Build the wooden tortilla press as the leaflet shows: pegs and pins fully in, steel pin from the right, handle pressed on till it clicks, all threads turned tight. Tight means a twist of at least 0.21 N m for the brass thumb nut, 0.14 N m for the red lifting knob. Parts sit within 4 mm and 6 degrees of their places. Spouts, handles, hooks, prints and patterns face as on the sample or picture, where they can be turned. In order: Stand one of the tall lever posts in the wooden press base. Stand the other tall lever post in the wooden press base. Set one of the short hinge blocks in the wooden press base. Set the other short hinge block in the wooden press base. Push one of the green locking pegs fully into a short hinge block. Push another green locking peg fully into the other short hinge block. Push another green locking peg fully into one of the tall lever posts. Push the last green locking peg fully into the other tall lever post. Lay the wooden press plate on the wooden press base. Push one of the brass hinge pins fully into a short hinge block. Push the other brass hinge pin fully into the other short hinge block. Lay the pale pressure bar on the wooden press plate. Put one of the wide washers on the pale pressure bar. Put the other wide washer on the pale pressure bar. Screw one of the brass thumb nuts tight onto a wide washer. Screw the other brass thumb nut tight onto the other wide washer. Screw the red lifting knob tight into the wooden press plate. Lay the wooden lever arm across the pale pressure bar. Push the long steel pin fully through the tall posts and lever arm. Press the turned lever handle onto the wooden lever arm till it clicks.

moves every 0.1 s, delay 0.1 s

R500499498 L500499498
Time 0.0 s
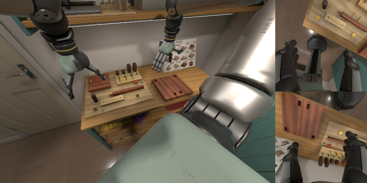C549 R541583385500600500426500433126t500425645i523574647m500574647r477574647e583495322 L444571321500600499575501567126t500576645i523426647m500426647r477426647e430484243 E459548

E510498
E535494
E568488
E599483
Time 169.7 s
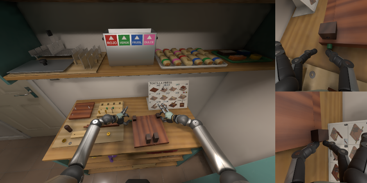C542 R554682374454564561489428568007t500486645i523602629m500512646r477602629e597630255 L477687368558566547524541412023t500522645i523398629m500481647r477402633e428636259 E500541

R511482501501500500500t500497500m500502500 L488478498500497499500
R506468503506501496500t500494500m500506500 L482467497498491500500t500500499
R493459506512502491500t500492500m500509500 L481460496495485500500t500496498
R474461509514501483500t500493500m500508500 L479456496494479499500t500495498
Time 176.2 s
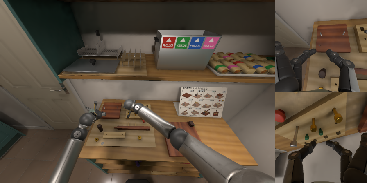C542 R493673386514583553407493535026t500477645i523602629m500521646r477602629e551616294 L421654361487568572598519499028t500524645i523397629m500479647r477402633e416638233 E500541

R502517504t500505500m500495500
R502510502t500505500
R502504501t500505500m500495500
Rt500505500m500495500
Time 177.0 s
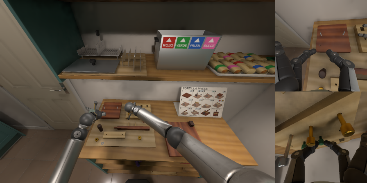C542 R493682388515583554407493536012t500484645i523602629m500515647r477602629e548614295 L421654361487568572598519499028t500524645i523397629m500479647r477402633e416638233 E500541

Rt500524486i500494505m500463476r500494505
Rt500527485i500494505m500461474r500494505
Ri500494505m500460474r500494505
Ri500494505r500494505
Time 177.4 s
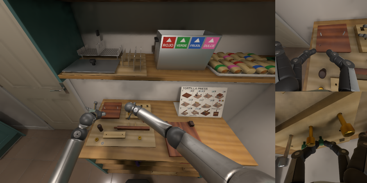C542 R493682388515583554407493536008t500487644i523598633m500513646r477597634e548614295 L421654361487568572598519499028t500524645i523397629m500479647r477402633e416638233 E500541

Ri500493505r500493505 Lr500498498
Ri500493505 Lt500507503i500504503m500492502r500501501
Lt500524505i500513509m500476504r500509506
Ri500495503r500495503 Lt500537503i500522514m500459502r500513509
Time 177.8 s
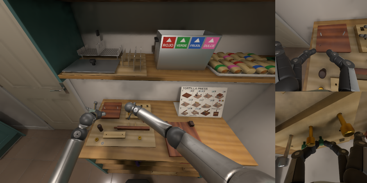C542 R493682388515583554407493536008t500487644i523590639m500513646r477590639e548614295 L421654361487568572598519499030t500525646i523399630m500477647r477403634e416638233 E500541

Lt500542498i500523513m500458498r500520510
Rr500495503 Lt500531496m500472496r500516508
Ri500497501r500496502 Lt500519496m500484496
Lt500511497m500493498
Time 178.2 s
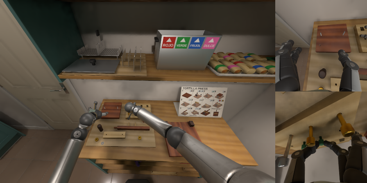C542 R493682388515583554407493536008t500487644i523586642m500513646r477586642e548614295 L421654361487568572598519499114t500565648i523422645m500433649r477422645e416638233 E500541

Ri500496502r500498501
Ri500495502r500497501 Li500501500r500501500
R501495499 Lr500501500
R501490499 Li500501500
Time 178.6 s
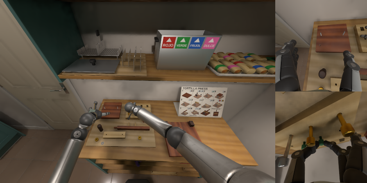C542 R493682388515583554407493536008t500487644i523581644m500513646r477582643e548614295 L421654361487568572598519499126t500575645i523426646m500426647r477426647e416638233 E500541

R501482499i500498501r500497501
R501476498
R501470498
R501467498501501501500
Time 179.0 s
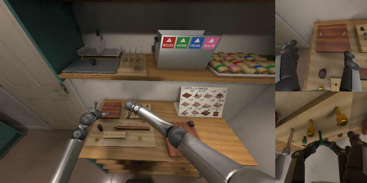C542 R493675388515583554407493535008t500487644i523578645m500513646r477578645e550614295 L421654361487568572598519499126t500576645i523427646m500426647r477426647e416638233 E500541

R503467497502505505500
R506467495504510509500
R508470492506515513500
R509474489507518516500
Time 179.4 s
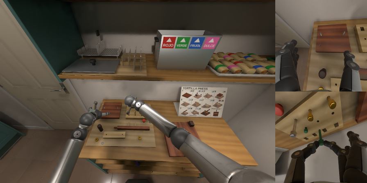C542 R494661387513582555410486542008t500487644i523577645m500513646r477578645e553616294 L422654361487568572598519499126t500576645i523427646m500426647r477426647e416638233 E500541

R512479487508520518500
R515484484508521519500 L502499499i500499500
R517491481507520519500 L510498500501503496500
R519495479507519520500 L521497500502507493500
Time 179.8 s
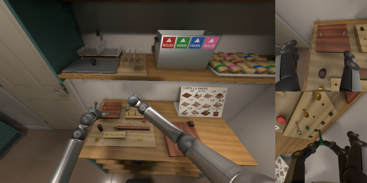C542 R499652383508579561433459562008t500487644i523577645m500513646r477578645e562621289 L422654361487568572598519499126t500576645i523426646m500426647r477426647e416638233 E500541

R521497478507519521500 L539498503503510491500
R522498478506519520500 L552498508503512492500e534504513
R521499478505519521500 L559498512501513493500e526501520
R520499479505518521500 L561499514498513496500e523499527
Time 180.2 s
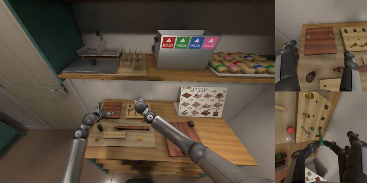C542 R507650374503574567469437571008t500487644i523577645m500513646r477578645e574626281 L436653364505566575599508486126t500576645i523426646m500426647r477426647e432641235 E500541

R520498479505518522500 L562499516493512499500e522497536
R520498478505518522500 L563498517490511502500e521493544
R520498478504517522500 L563498518489510504500e520489547
R520498478504517522500 L563499518490510504500e520486547
